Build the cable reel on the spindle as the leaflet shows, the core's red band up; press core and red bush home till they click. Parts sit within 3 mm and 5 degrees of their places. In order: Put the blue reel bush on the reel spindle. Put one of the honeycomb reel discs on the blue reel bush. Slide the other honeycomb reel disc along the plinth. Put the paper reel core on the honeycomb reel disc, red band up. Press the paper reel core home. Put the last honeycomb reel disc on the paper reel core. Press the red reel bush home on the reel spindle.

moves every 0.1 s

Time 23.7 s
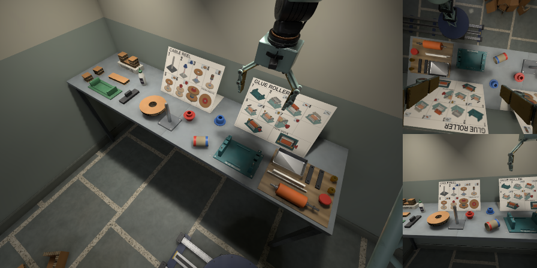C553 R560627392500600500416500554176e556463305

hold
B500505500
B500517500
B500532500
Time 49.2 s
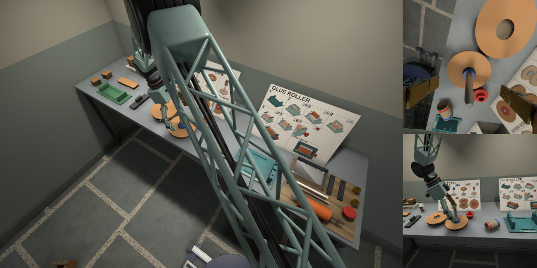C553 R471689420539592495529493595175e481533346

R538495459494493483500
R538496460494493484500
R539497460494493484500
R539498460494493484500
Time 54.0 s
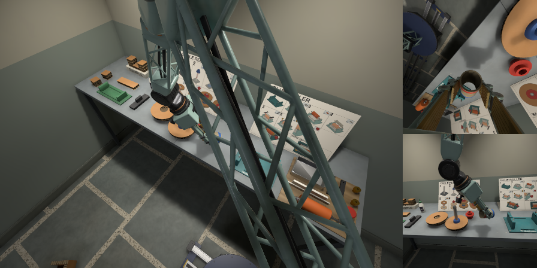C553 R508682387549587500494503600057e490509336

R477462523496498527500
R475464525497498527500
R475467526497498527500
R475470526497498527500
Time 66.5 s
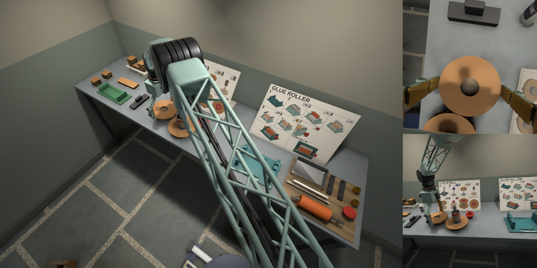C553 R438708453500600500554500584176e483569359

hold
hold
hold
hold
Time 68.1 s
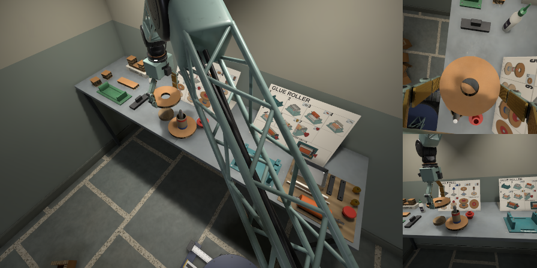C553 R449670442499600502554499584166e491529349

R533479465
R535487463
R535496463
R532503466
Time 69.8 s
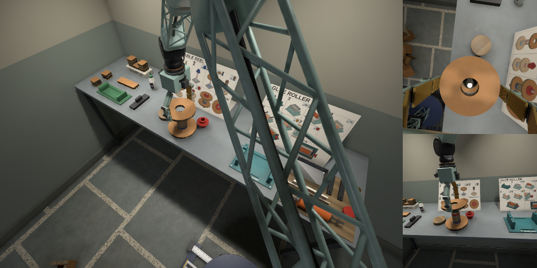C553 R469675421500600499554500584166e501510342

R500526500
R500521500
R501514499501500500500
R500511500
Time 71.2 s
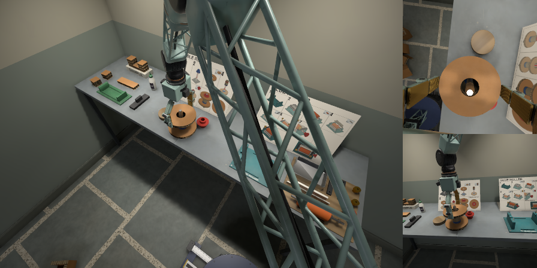C553 R470686421500600500554500584175e500516345

R500495500
R500486500
R505478501500496500500
R513474503500488500500
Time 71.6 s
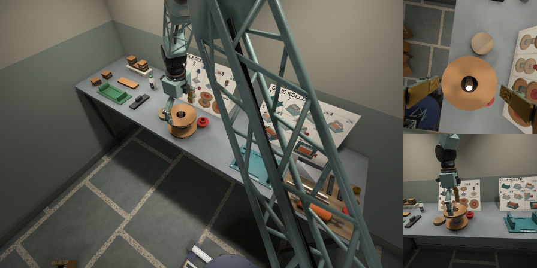C553 R471679422500600500550500587175e501512343

R525480506500481500500
R538490509499477500500
R546505510499475500500
R547516511499474500500
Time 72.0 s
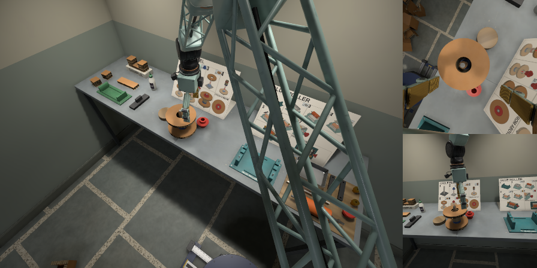C553 R487677425499600500516500599175e510509344

R541524509500475500500
R533532508500477499500
R523532505501480499500
R511526503501486499500
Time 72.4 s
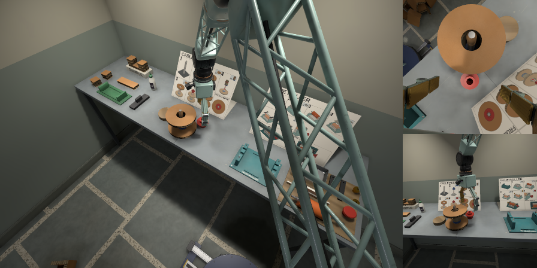C553 R500689428499600499483501599175e519516351

R504515501501492499500
R500507500501497499500
hold
R500499500
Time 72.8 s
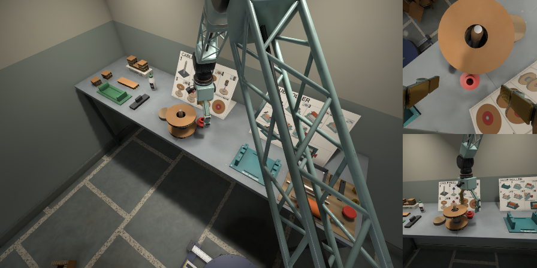C553 R500692429500600500478500598175e519519353

hold
hold
hold
hold
R499508499500500500460
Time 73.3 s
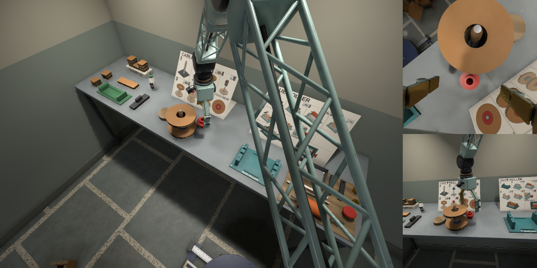C553 R500692429500600500479500598175e518519353

R499516499500500500460
R499519500500500500460
R500515500500500500460
R500509500500500500460
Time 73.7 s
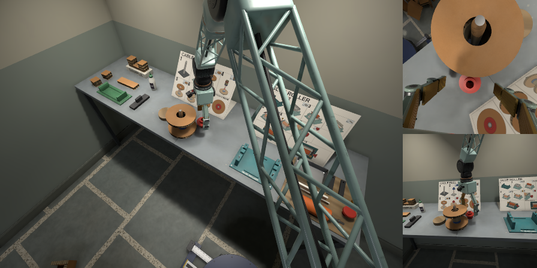C553 R500699429500600499478501598138e518524355

R500504500501500500460
R500499500501500500460
R500499500500500500460
R500501500500500500469
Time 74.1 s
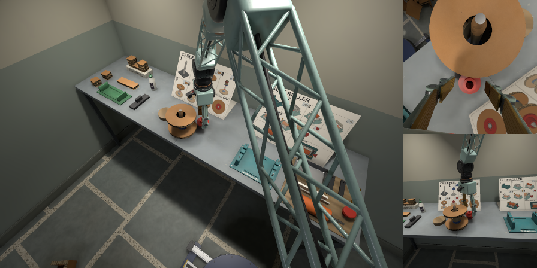C553 R500700429500600500478500598089e518524355

hold
hold
hold
hold
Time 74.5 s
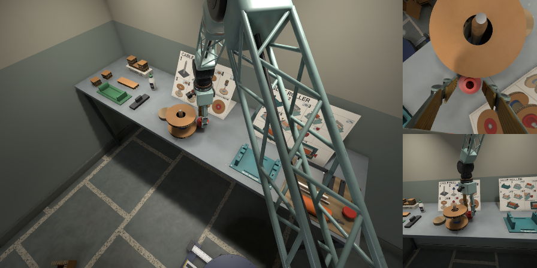C553 R500700428500600500478500598080e518524355

R500500500500500500460
R500500500500500500460
R500500500500500500460
R500500500500500500460
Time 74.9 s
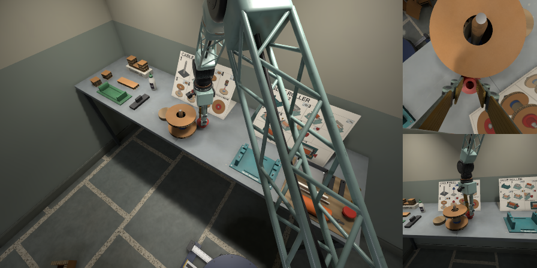C553 R500700429500600500478500598039e518524355

R500500500500500500460
R500500500500500500490
R500500500500500500490
R500500500500500500490
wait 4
R504490501
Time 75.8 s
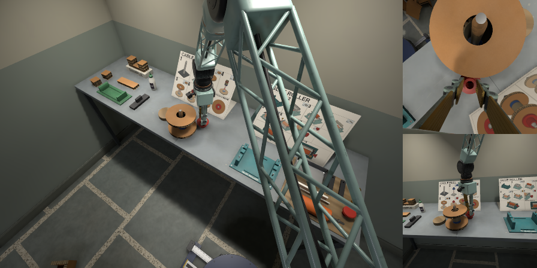C553 R500700428500600500478500598038e518524355

R509480502
R513470503
R514468504
R510461503
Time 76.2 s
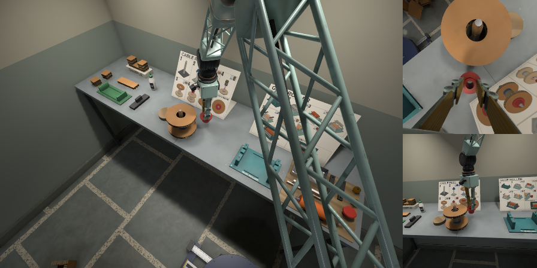C553 R505687430500600501478499598038e522516352

R503455501
R494450499
R486447497
R477449494
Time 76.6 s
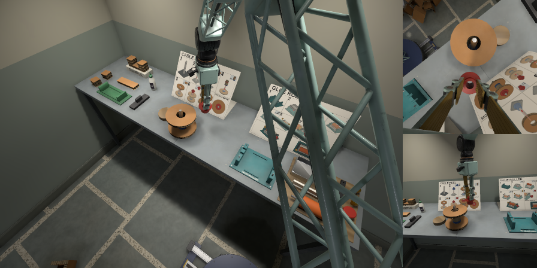C553 R502665429500600501479499598038e523503344

R468455493
R458466491
R451476490
R448489488
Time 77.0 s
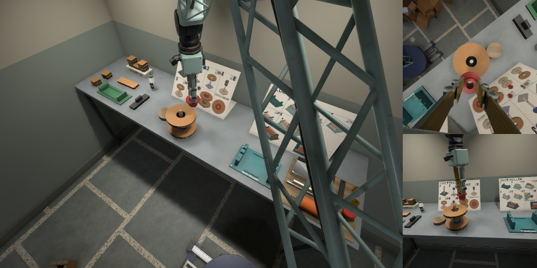C553 R484651425501600501479499598038e514496335

R451499489
R462506492
R476509494
R489508497
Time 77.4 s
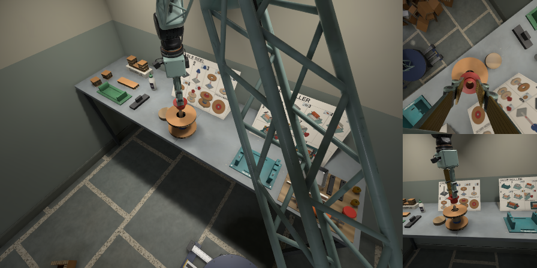C553 R470654421501600500478500598038e504498334

hold
hold
hold
hold
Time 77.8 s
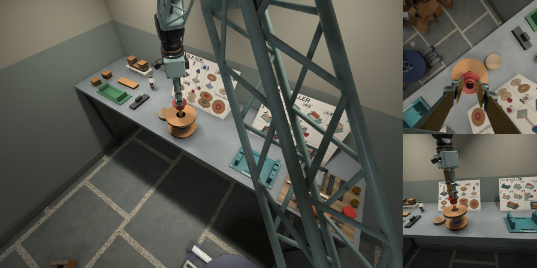C553 R470654421500600500479500598038e504498334

hold
hold
R500507500
R500515499
R500518500
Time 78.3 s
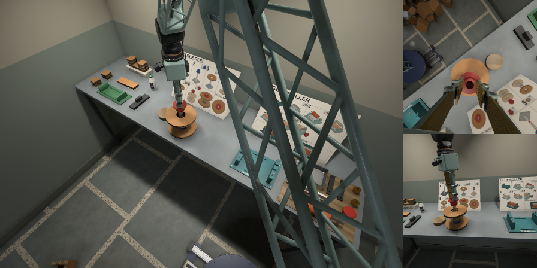C553 R470658421500600500478500598038e504500335

R500516500
R500516500
R500518500
R500516500
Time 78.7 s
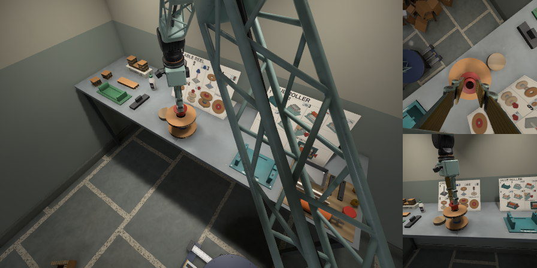C553 R470666421500600500478500598038e503504338

R500514500
R500513500
R500513500
R500512500
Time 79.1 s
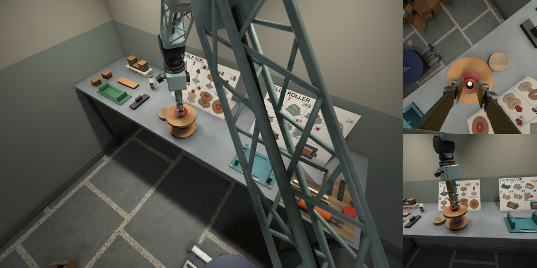C553 R470671421500600500478500598038e502507340

R500512500
R500512500
R500512500
R500512500
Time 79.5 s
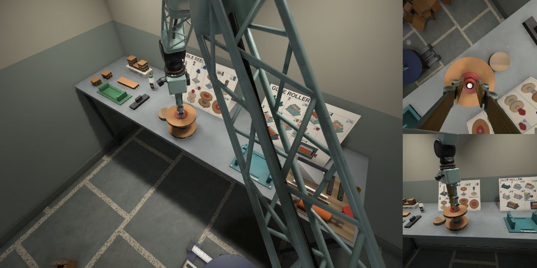C553 R470676421500600500478500598038e501510342

R500514500
R500515500
hold
R500511500
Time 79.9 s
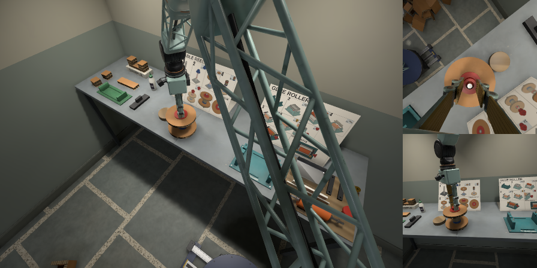C553 R470676422500600500479500598038e501510342

R500506500
R500500500
R500495500
R500494500
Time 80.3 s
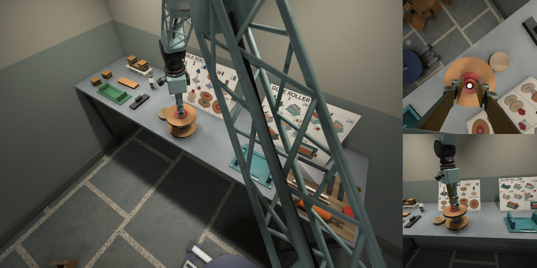C553 R470675421500600500478500598038e501509341

R500495500
hold
hold
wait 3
R500503500
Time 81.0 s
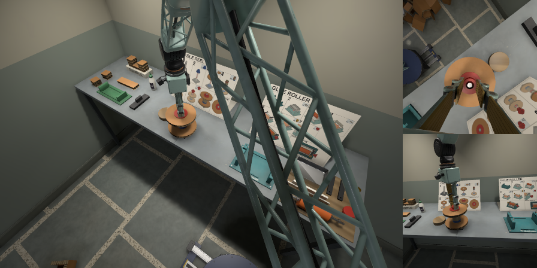C553 R470674421500600500478500598038e501509341

R500506500
R500506500
hold
hold
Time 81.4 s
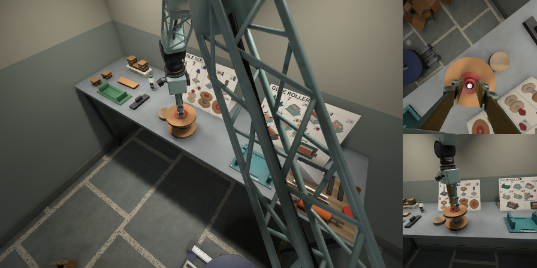C553 R470676421500600500478500598038e501510342

R500500500500500500540
R500500500500500500540
R500499500500500500540
R500497500500500500540
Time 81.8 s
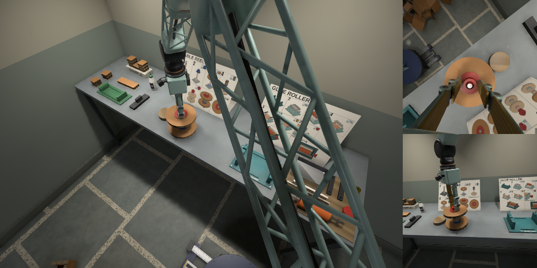C553 R470676421500600500478500598061e501510342

R500490500500500500529
R500481500
R500467500
R500457500
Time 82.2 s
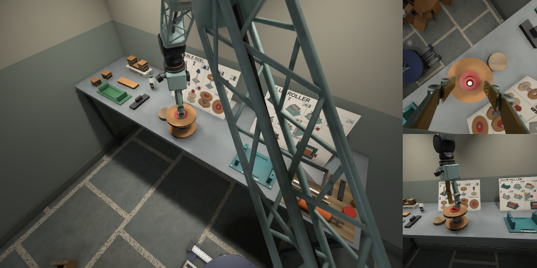C553 R470668421500600501478499598090e503505338

R500453500
R500455500
R500465500
R500475500
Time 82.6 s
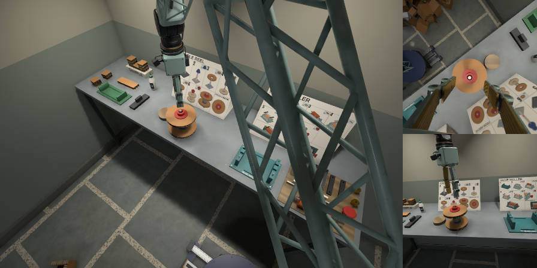C553 R470649421500600501478499598090e505495332

R499489501
R500497500
hold
hold
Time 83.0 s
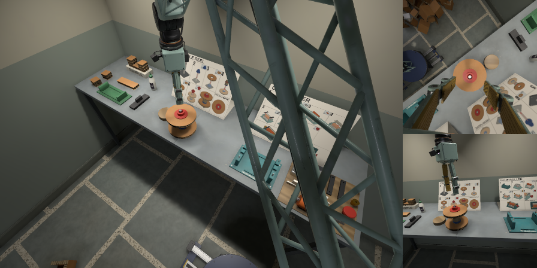C553 R470646421500600500478500598090e506494331

hold
hold
hold
hold
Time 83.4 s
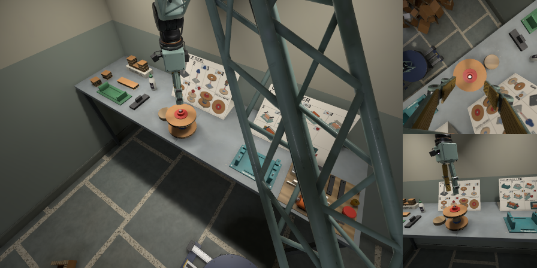C553 R470646421500600500478500598090e506494331

hold
hold
hold
hold
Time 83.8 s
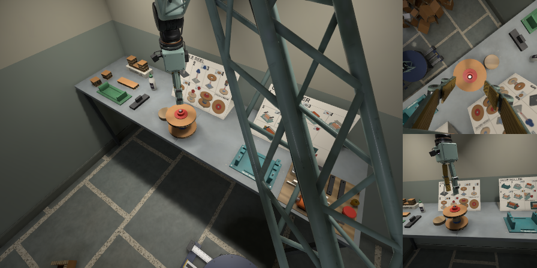C553 R470646421500600500478500598090e506494331

done
